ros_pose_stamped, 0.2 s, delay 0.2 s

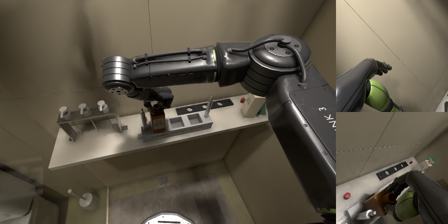R 446 53 150, 2 1 -100, 70 -71 1, 14, tips 15 31 124, 25 62 125, 5 58 124, -10 43 56, -22 42 51. L 420 125 653, 25 -4 -97, -95 16 -25, 96, tips 15 12 123, 21 -106 124, 4 -106 125, -13 -107 122, -28 -104 102. Base. Head 2 49. Camera 98 4 531, 66 2 -75, 4 -100 0
right_pose: {position: {x: 0.4461, y: 0.0535, z: 0.1503}, orientation: {x: 0.925, y: 0.379, z: 0.008, w: 0.000}}
right_gripper: {position: 0.0141}
right_thumb: {thumb_x: 0.0148, thumb_y: 0.0309, thumb_z: 0.1237}
right_index: {index_x: 0.0245, index_y: 0.0618, index_z: 0.1253}
right_middle: {middle_x: 0.0053, middle_y: 0.0581, middle_z: 0.1238}
right_ring: {ring_x: -0.0103, ring_y: 0.0429, ring_z: 0.0560}
right_little: {little_x: -0.0220, little_y: 0.0418, little_z: 0.0507}
left_pose: {position: {x: 0.4202, y: 0.1249, z: 0.6530}, orientation: {x: -0.639, y: 0.759, z: -0.097, w: 0.081}}
left_gripper: {position: 0.0960}
left_thumb: {thumb_x: 0.0151, thumb_y: 0.0120, thumb_z: 0.1231}
left_index: {index_x: 0.0211, index_y: -0.1057, index_z: 0.1242}
left_middle: {middle_x: 0.0040, middle_y: -0.1062, middle_z: 0.1253}
left_ring: {ring_x: -0.0125, ring_y: -0.1069, ring_z: 0.1216}
left_little: {little_x: -0.0281, little_y: -0.1044, little_z: 0.1022}
base: {forward: 0.0000, left: 0.0000, turn_left: 0.000}
head: {pan: 0.036, tilt: 0.850}

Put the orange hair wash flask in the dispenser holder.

right_pose: {position: {x: 0.4456, y: 0.0533, z: 0.1430}, orientation: {x: 0.925, y: 0.381, z: -0.001, w: 0.000}}
right_gripper: {position: 0.0000}
right_thumb: {thumb_x: 0.0167, thumb_y: 0.0433, thumb_z: 0.1201}
right_index: {index_x: 0.0228, index_y: 0.0531, index_z: 0.1229}
right_middle: {middle_x: 0.0060, middle_y: 0.0562, middle_z: 0.1229}
right_ring: {ring_x: -0.0107, ring_y: 0.0424, ring_z: 0.0557}
right_little: {little_x: -0.0216, little_y: 0.0418, little_z: 0.0506}
left_pose: {position: {x: 0.4212, y: 0.1252, z: 0.6526}, orientation: {x: -0.639, y: 0.759, z: -0.097, w: 0.081}}
left_thumb: {thumb_x: 0.0150, thumb_y: 0.0120, thumb_z: 0.1231}
left_index: {index_x: 0.0211, index_y: -0.1056, index_z: 0.1242}
left_ring: {ring_x: -0.0126, ring_y: -0.1069, ring_z: 0.1215}
base: {forward: 0.0000, left: -0.0002, turn_left: 0.000}
